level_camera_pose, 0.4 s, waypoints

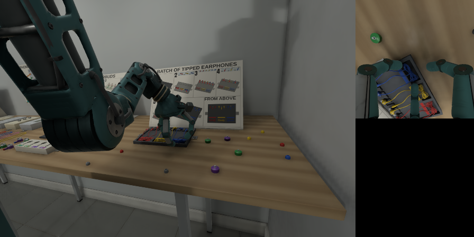R -28 233 502, 10 99 -3, -97 9 -24, 59, tips 0 -39 145, 31 18 142, -33 19 143. Base. Camera 255, -3 30 95, 100 10 0
R493558375510599497403509476059t500500500i500500500m500500500 B500500500

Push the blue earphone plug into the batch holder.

R493557376510599501402510482047t500511491i495498494m506496493
